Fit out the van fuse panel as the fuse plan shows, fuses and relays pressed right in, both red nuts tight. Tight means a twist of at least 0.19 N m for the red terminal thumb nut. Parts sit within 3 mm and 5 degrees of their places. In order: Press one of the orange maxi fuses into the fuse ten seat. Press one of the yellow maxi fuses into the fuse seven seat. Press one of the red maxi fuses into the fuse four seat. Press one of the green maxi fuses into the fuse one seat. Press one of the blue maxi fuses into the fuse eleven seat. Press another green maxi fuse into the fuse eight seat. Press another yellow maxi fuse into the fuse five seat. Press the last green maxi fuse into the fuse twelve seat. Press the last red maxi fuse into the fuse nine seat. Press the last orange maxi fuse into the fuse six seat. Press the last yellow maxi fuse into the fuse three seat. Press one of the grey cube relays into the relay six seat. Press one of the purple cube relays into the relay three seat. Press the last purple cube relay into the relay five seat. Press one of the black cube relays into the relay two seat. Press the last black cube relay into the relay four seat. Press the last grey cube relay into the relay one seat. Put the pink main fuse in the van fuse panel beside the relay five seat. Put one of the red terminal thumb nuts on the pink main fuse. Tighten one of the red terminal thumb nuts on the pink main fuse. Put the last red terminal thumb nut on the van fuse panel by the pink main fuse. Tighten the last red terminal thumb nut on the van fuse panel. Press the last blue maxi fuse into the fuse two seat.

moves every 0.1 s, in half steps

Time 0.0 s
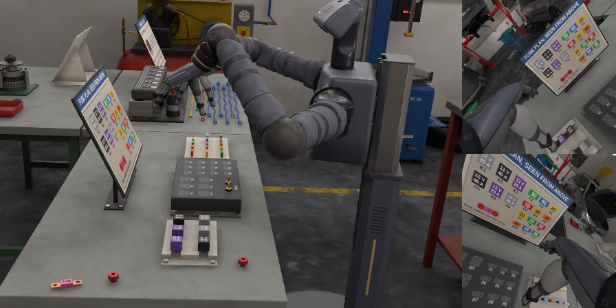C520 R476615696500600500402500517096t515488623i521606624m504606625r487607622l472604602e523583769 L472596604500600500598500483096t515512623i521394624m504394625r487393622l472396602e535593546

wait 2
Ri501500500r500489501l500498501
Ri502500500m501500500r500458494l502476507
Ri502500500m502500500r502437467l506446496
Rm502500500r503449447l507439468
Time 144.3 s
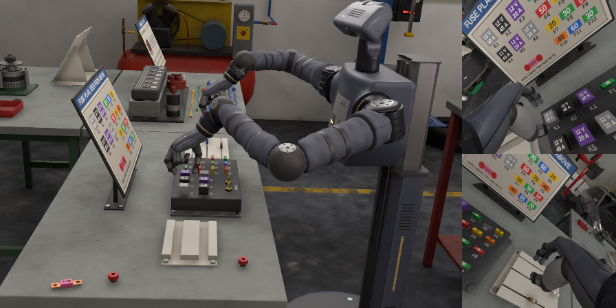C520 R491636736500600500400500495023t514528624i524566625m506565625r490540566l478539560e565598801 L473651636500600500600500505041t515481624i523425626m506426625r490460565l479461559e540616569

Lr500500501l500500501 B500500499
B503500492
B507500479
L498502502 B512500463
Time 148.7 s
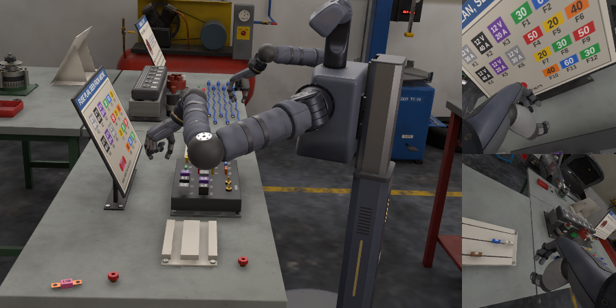C520 R514636793500600500410500544023t514528624i524566625m506565625r490540566l478539560e610597814 L451651664498599511598500522021t515479624i515429625m506457574r490460566l478460559e490617585

L503500411504464502500t500499500i500501500m500499500r500500499l501500500e538482442
L503500413504464502500i499496501m500500501r500500501
L503500415504464502500r500500502
L503500415504464502500r500500501
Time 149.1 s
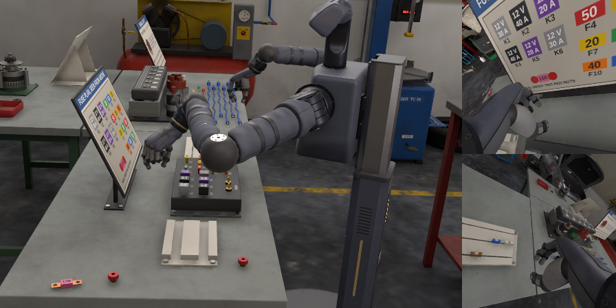C520 R514636793500600500410500544023t514528624i524566625m506565625r490540566l478539560e610597814 L451651642492599514586500550019t515477624i515429625m506457574r490460566l479461559e499613572

L503500415504464504500
L501500415504464504500
L499500416504464504500
L495500416502464504500
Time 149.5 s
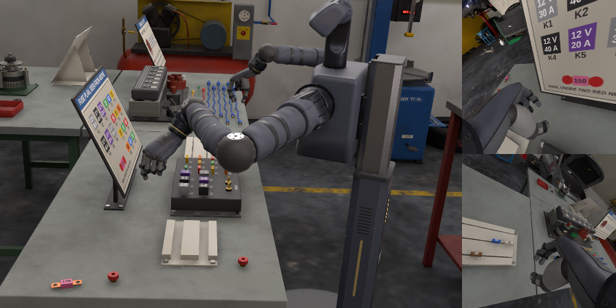C520 R514636793500600500410500544023t514528624i524566625m506565625r490540566l478539560e610597814 L451651624485598515570500572020t515478624i515429625m506457575r490460566l479461559e509609563

L490500417502462504500
L486500417502462504500
L484502417502464504500
L482502417503464506500
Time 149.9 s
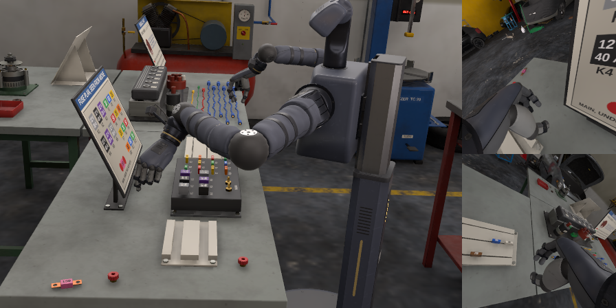C520 R514636793500600500410500544023t514528624i524566625m506565625r490540566l478539560e610597814 L447651606478597512547500588020t515478624i515429625m506457575r490460566l479461559e516605557

L480500418503464506500
L479500416501464506500
L479500414501464506500
L479502414501464506500
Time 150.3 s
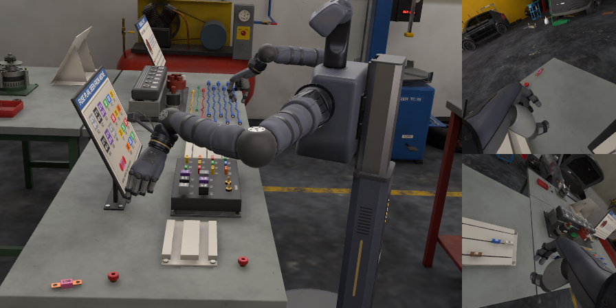C520 R514636793500600500410500544023t514528624i524566625m506565625r490540566l478539560e610597814 L442651587472596507522500598020t515478624i515429625m506457575r490460566l479461559e520602555

L481502411501464506500
L479502410501466506500
L479500408499466506500
L478500406499466506500
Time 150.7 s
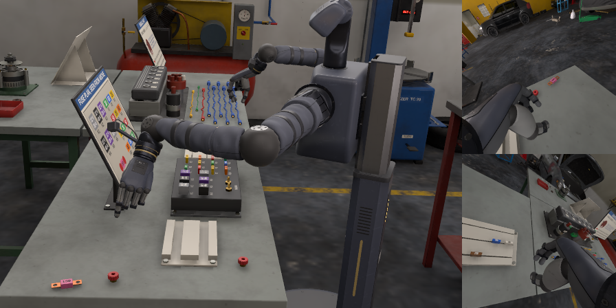C520 R514636793500600500410500544023t514528624i524566625m506565625r490540566l478539560e610597814 L437651567467594499496500600020t515478624i515429625m506457575r490460566l479461559e522601554

L476502406499466506500
L474502402498468504500
L474502400498472504500
L474504400498476504500
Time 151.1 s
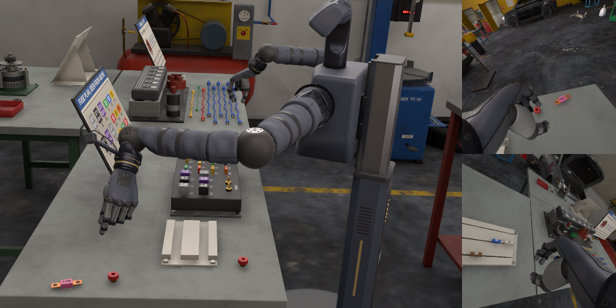C520 R514636793500600500410500544023t514528624i524566625m506565625r490540566l478539560e610597814 L431652545465593491473499596020t515478624i515429625m506457575r490460566l479461559e519603555

L472516402498482504500
L469532415498490502500
L468550441e468518519
L471558469e468518521
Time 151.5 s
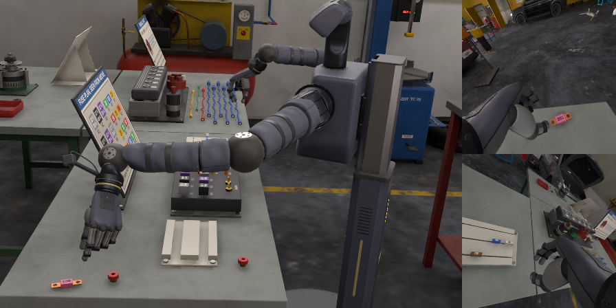C520 R514636793500600500410500544023t514528624i524566625m506565625r490540566l478539560e610598814 L425659529465593488467499594020t515478624i515429625m506457575r490460566l479461559e514607559

L477544488
L488532497
L494518501
L498510500
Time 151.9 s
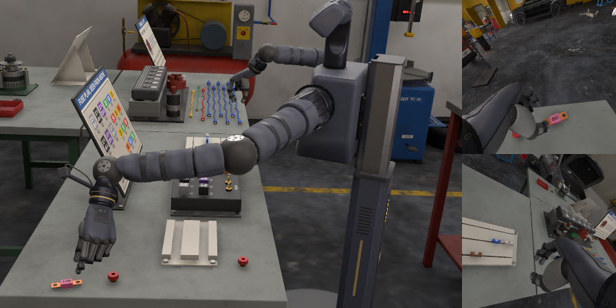C520 R514636793500600500410500544023t514528624i524566625m506565625r490540566l478539560e610598814 L422666528465593488467500594020t515478624i515429625m506457575r490460566l479461559e510610562

hold
hold
hold
hold
L494512503
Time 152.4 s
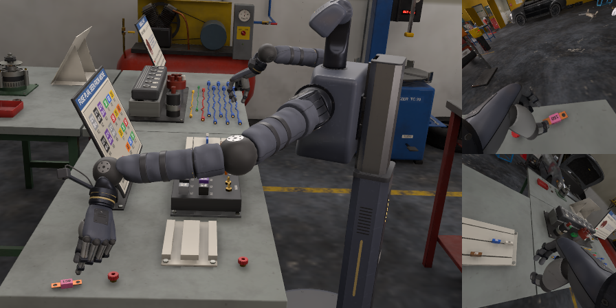C520 R514636793500600500410500544023t514528624i524566625m506565625r490540566l478539560e610598814 L421667528465593488467500594020t515478624i515429625m506457575r490460566l479461559e510610562

L486524505500502500500
L478540504
L476548500500502500500
L482540498
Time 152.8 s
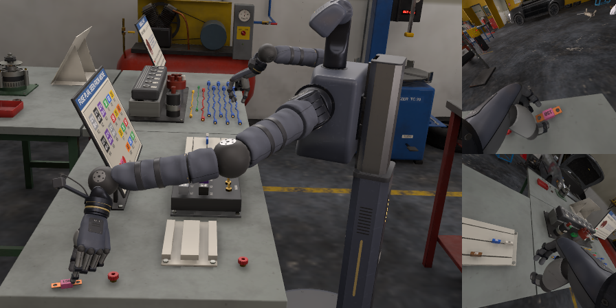C520 R514636793500600500410500544023t514528624i524566625m506565625r490540566l478539560e610598814 L417675529465593489468500595020t515478624i515429625m506457575r490460566l479461559e505614567

L490526497t500499500i500501500
L496512498t500494499i500505499m500500499r500500499
L500504500t500498500i500502500m500499500r499500500
Lt500495499i500504499m500500499r500500499
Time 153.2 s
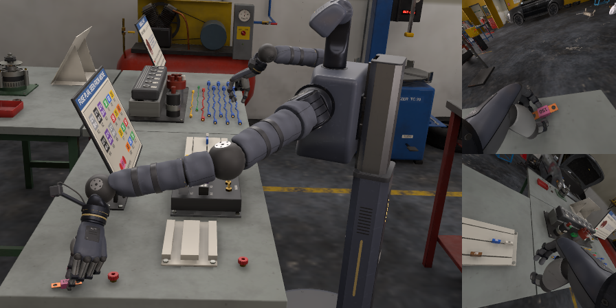C520 R514636793500600500410500544023t514528624i524566625m506565625r490540566l478539560e610598814 L416678528465593489468500595015t515474624i515432625m506457574r490460566l479461559e503616569

Lt501492499i501507499m500500497r500500497l500500498
Lt501494499i501506499
Lt501493499i501507499m500500497r500500497l500500497
Lt500493498i501507498m500500497r500500497
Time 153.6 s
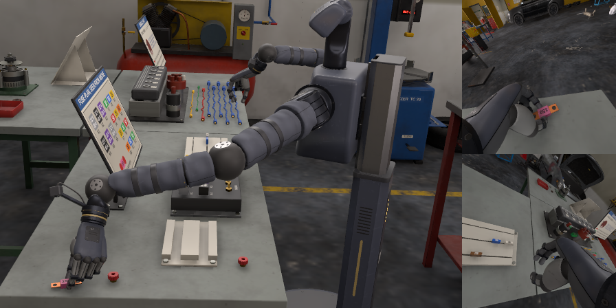C520 R514636793500600500410500544023t514528624i524566625m506565625r490540566l478539560e610598814 L416679528465593489468500595008t516469623i516437624m506457571r490460563l479460557e503616569

Lt500492498i500508498m500500497l501499498
Lt500492498i500508498m500500497r500500497l501499498
Lt501492498i501509498m500500497l500499498
Lt501491498m500500497r500500497l500500498
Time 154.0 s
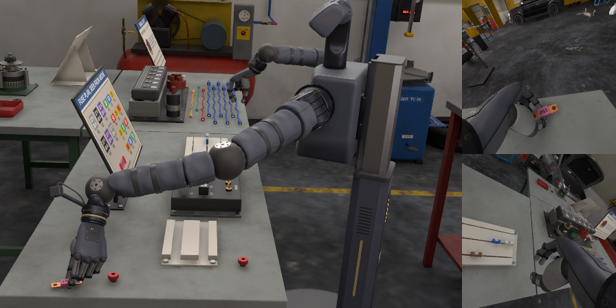C520 R514636793500600500410500544023t514528624i524566625m506565625r490540566l478539560e610598814 L416679528465593489468500595006t515468623i515438624m506457567r490460560l479460554e503616569

L502490502t501490497i502510497m500500497l500500498
L508474503t501489497r500499498l500499498
L519450506i501511497m500499498
L529424511t501489497r500499499l500499499
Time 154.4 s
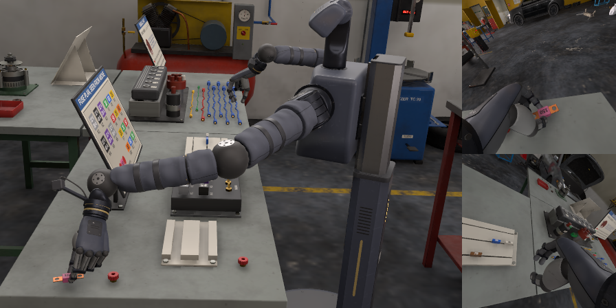C520 R514636793500600500410500544023t514528624i524566625m506565625r490540566l478539560e610598814 L418673529465593488468500595006t516468623i516438625m506456564r490459557l478459552e506613565

L538408518t501488497i501512497m500499499r499499499
L541406530i502512496
L541424550r500499499
L542452576
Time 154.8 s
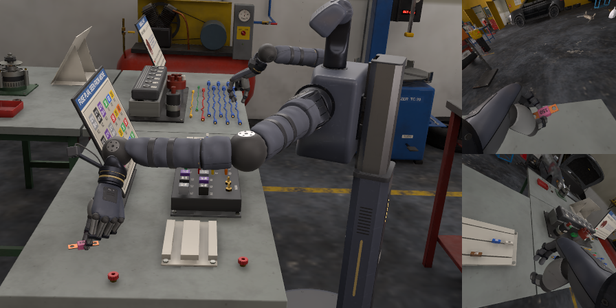C520 R514636793500600500410500544023t514528624i524566625m506565625r490540566l478539560e610598814 L427654535464593488468500595006t516468624i515438625m507455563r490458557l478458551e516605557

L538476593500508500500
L534490597500520498500
L532498595502530498500
L532502593502534498500
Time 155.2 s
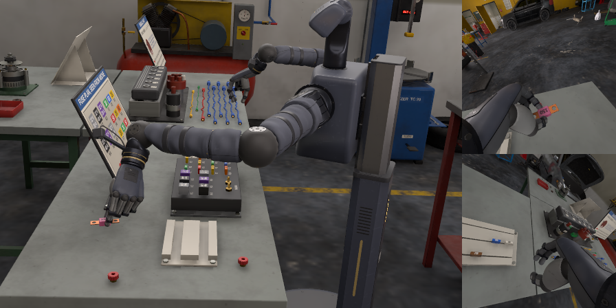C520 R514636793500600500410500544023t514528624i524566625m506565625r490540566l478539560e610598814 L434651553463593491478501597006t516468624i515438625m507455563r490458556l478458551e522601554

L531502589502536500500
L529502586502536500500
L526502582502538498500
L524502580500538498500
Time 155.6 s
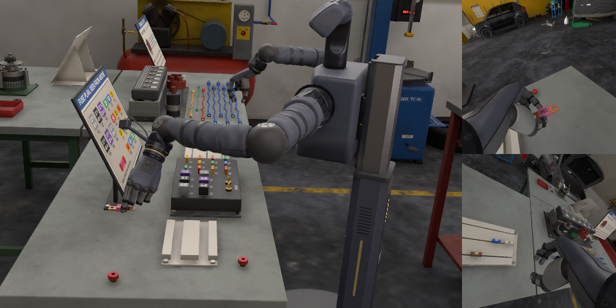C520 R514636793500600500410500544023t514528624i524566625m506565625r490540566l478539560e610598814 L440651572462593501504500600006t516468624i515438625m507455563r490458556l478458551e526598552

L524500576500538500500
L524500574502538500500
L523500572502538500500
L523500570500538500500
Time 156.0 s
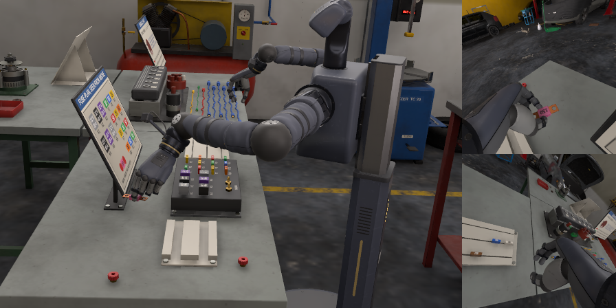C520 R514636793500600500410500544023t514528624i524566625m506565625r490540566l478539560e610598814 L447651591465593513536500593006t516468624i515438625m507455563r490458556l478458551e528596551

L523500568500538500500
L521500568502536500500
L521500568502536500500
L521500568500538500500
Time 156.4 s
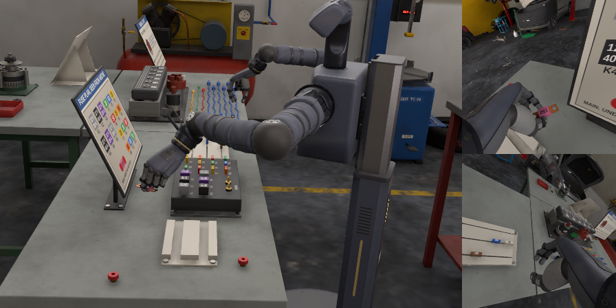C520 R514636793500600500410500544023t514528624i524566625m506565625r490540566l478539560e610598814 L452651606470593522560500580006t516468624i515438625m507455563r490458556l478458551e529596551

L521500566500538500500
L521500566502538500500
L521500566502538500500
L521500566500538500500
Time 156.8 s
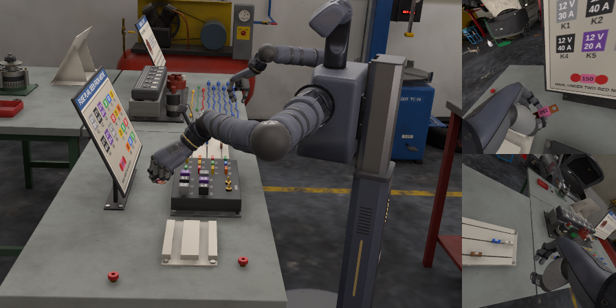C520 R514636793500600500410500544023t514528624i524566625m506565625r490540566l478539560e610598814 L457651621477593530580500560006t516468624i515438625m507455563r490458556l478458551e527597552

L519498566500538500500
L519498568500538500500
L521500568500538500500
L521500570502538500500
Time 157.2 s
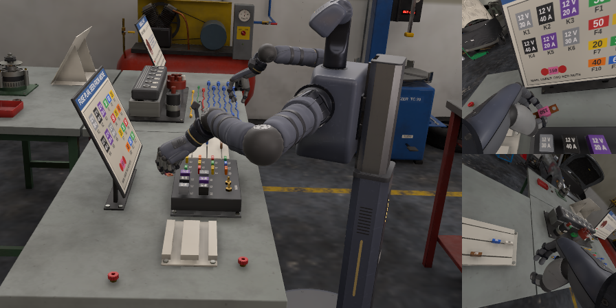C520 R514636793500600500410500544023t514528624i524566625m506565625r490540566l478539560e610598814 L462651636487593535594500535006t516468624i515438625m507455563r490458556l478458551e523600553

L521500572502538500500
L521500572500536500500e462520518
L522500574500536500500e460524524
L522498576500538500500e458526526
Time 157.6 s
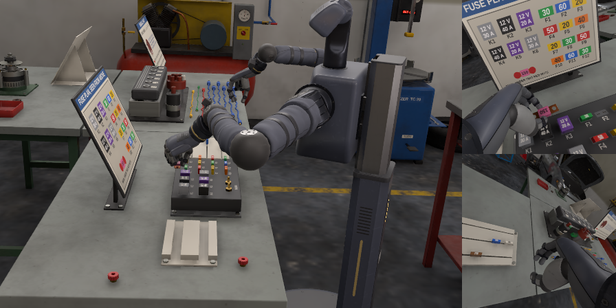C520 R514636793500600500410500544023t514528624i524566625m506565625r490540566l478539560e610597814 L467651650496593537599500511006t516468624i515438625m507455563r490458556l478458551e516605558

L524502578500538498500e455532531
L524500582502536500500e450532541
L525500586502536500500e447532548
L525498588500534500500e443534554
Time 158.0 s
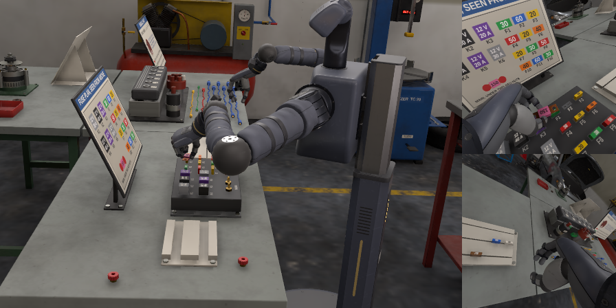C520 R514636793500600500410500544023t514528624i524566625m506565625r490540566l478539560e610597814 L473651670508593537598500479006t516468624i515438625m507455563r490458556l478458551e505612566

L527500592500534500500e440530566
L530500595500532500500
L530498597500524500500
L532500597502512500500
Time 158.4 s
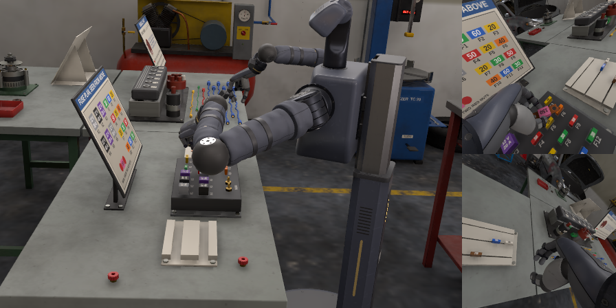C520 R514636793500600500410500544023t514528624i524566625m506565625r490540566l478539560e610597814 L480651690516593533591500458006t516468624i515438625m507455563r490458556l478458551e492619583

L529500590
L526498574
L520498554
L512500537
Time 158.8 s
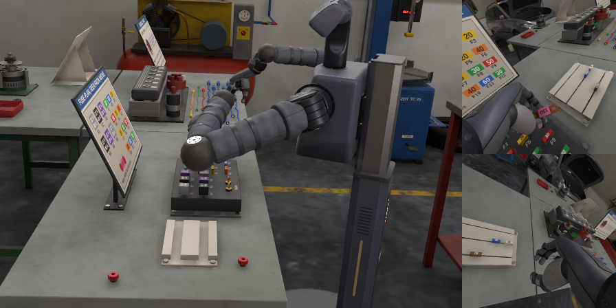C520 R514636793500600500410500544023t514528624i524566625m506565625r490540566l478539560e610597814 L486651707516593534590500456006t516468624i515438625m507455563r490458556l478458551e484625601

L506500521
hold
hold
hold
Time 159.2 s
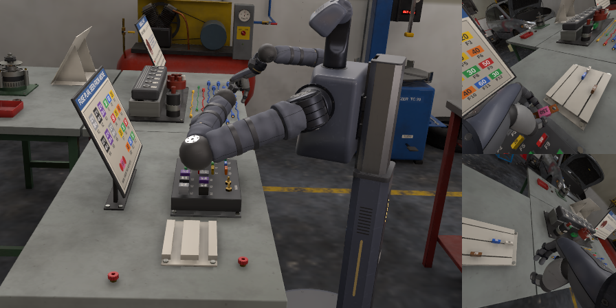C520 R514636793500600500410500544023t514528624i524566625m506565625r490540566l478539560e610597814 L487651709516593534590500457006t516468624i515438625m507455563r490458556l478458551e483626605

L502500500 B499500503
B495500514
B490500529
R500498496 L502498496 B485499544
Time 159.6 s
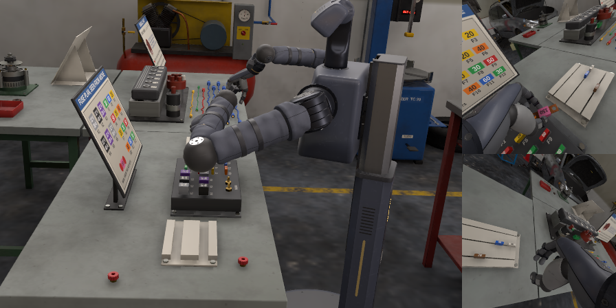C520 R511637789500600499409500540023t514528624i524566625m506565625r490540566l478539560e607597814 L487651705515593534592500460006t516468624i515438625m507455563r490458556l478458551e488626600

L501498494 B481499556
R500498496 B478499564
B477499569
B476498572
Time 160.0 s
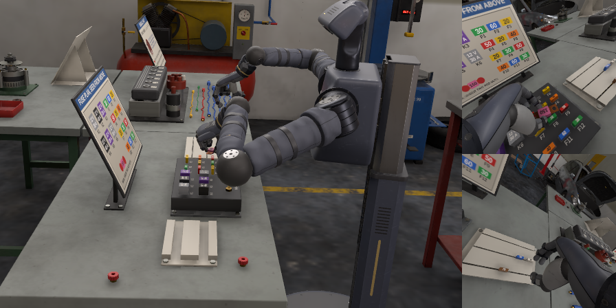C520 R500636768500600500403500523023t514528624i524566625m506565625r490540566l478539560e589597811 L492651681508593537598500478006t516468624i515438625m507455563r490458556l478458551e513626578

B476498571
L500500498 B477499565
B480499556
B484499547
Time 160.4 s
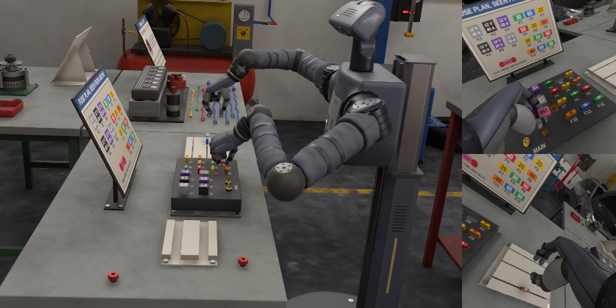C520 R493636744500600500400500503023t514528624i524566625m506565625r490540566l478539560e571597804 L502651657501592538600500498006t516468624i515438625m507455563r490458556l478458551e543626561

B488499534
L498500502 B493500519
R500500502
R500500504 L498500504
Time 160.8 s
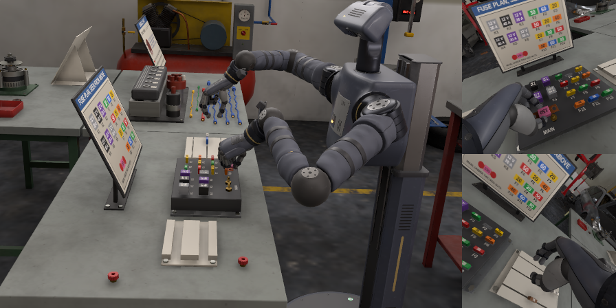C520 R491636736500600500400500496023t514528624i524566625m506565625r490540566l478539560e565597801 L507651650498593538600500505006t516468624i515438625m507455563r490458556l478458551e554626556

hold
Lt500487496r499499499
hold
hold
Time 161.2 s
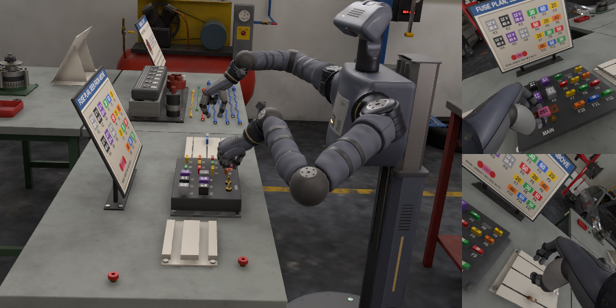C520 R491636737500600500400500496023t514528624i524566625m506565625r490540566l478539560e566597801 L507651650498593538600500505006t515468624i515438625m507455563r490457556l478458551e553626557

hold
L502518500
L504534498
L504536498
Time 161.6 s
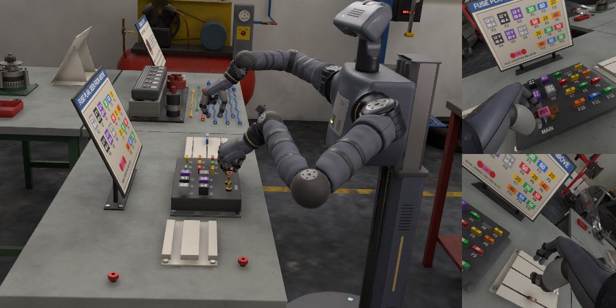C520 R491636737500600500400500496023t514528624i524566625m506565625r490540566l478539560e566597801 L507655650498593538600500504006t514468624i515438625m507455563r490457556l478458551e555628556

L502530498
L500522500
L500514500
hold
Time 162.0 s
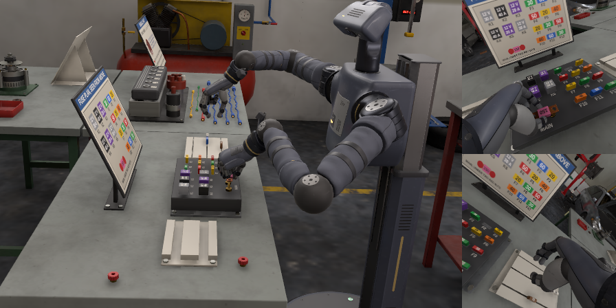C520 R491636737500600500400500496023t514528624i524566625m506565625r490540566l478539560e566597801 L507660650498593538600500504006t514468624i515438625m507455563r490457556l478458551e556630556

hold
hold
L498506498500496496500
L498514496499494494500
L498516498
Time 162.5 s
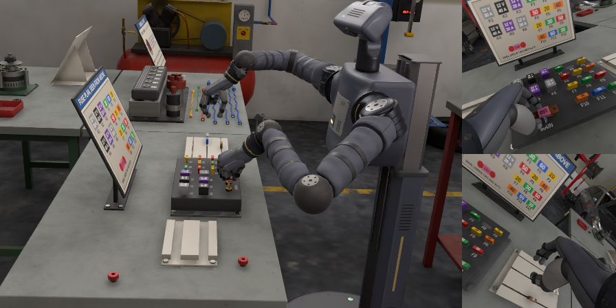C520 R491636737500600500400500496023t514528624i524566625m506565625r490540566l478539560e566597801 L507661650499593538600498507006t515468624i516438625m507455563r490457556l478458551e556631556

L500514498
L500514498498498500500
L500514498498498498500
hold
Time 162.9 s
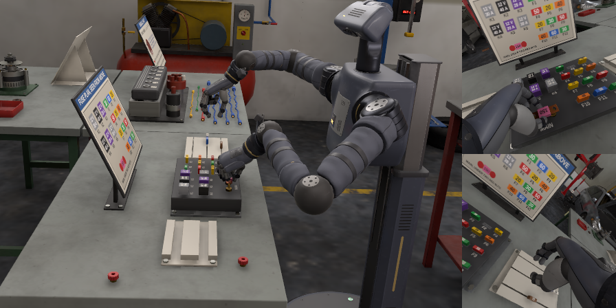C520 R492636737500600500400500496023t514528624i524566625m506565625r490540566l478539560e566597801 L507661649498593538600499508006t515468624i516439624m507455563r490457556l478458551e556631557

hold
L500504500
L500496500t502487496
L500490500
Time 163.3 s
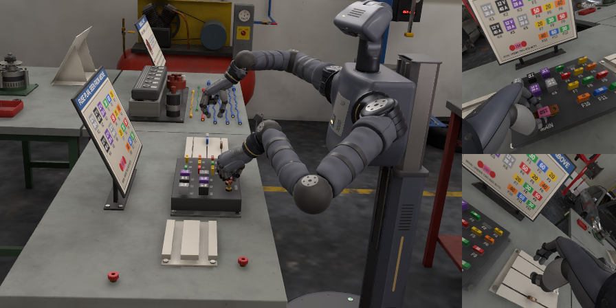C520 R491636737500600500400500496023t514528624i524566625m506565625r490540566l478539560e566598801 L507661649499593537600497508006t515468624i516438624m507455563r490457556l478458551e556631557

L500486500
hold
L502500500
hold
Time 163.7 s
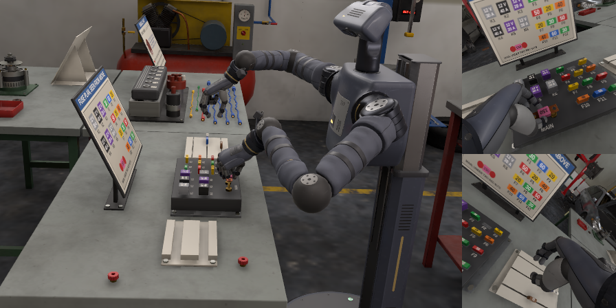C520 R491636737500600500400500496023t514528624i524566625m506565625r490540566l478539560e566597801 L507659649499593537600497508006t515468624i516438625m507455563r490457556l478458551e555630557

hold
hold
L500506500500504500500
L498514498500506500500
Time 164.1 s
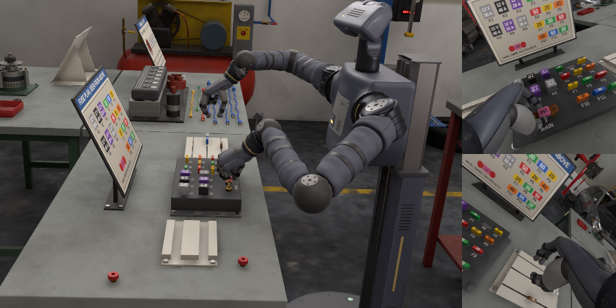C520 R491636737500600500400500496023t514528624i524566625m506565625r490540566l478539560e566597801 L507661649500593537600497506006t515468624i516438625m507455563r490457556l478458551e556631557

L498516498
L500514498
L500514500
hold
hold
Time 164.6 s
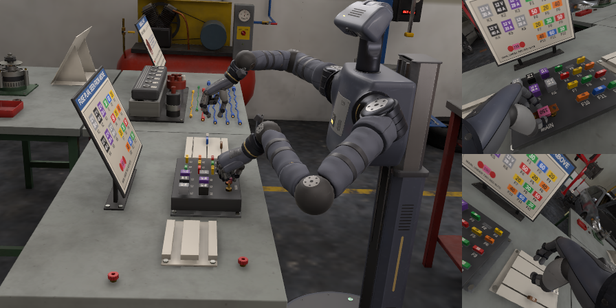C520 R492636737500600500400500496023t514528624i524566625m506565625r490540566l478539560e566597801 L507661649500593537600498505006t516468624i516439624m507455563r490457556l478458551e557631556

L502504500e498494498
L502496500
L500490500
L500486500
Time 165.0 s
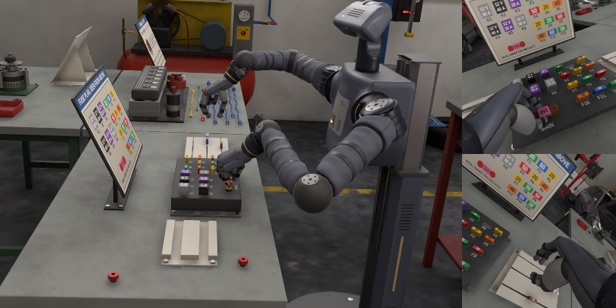C520 R491636737500600500400500496023t514528624i524566625m506565625r490540566l478539560e566597801 L507661649500593537600497505006t516468624i516438624m507455563r490457556l478458551e556630556

hold
L500500500
L500504500
hold
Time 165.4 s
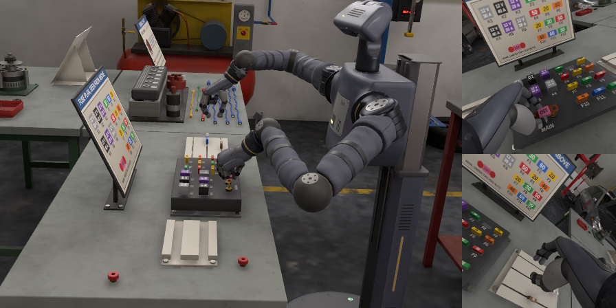C520 R491636737500600500400500496023t514528624i524566625m506565625r490540566l478539560e566597801 L507660649500593537600497505006t516468624i516438624m507455563r490457556l478458551e556630556

hold
hold
L500506498500502502500
L498514496500504502500
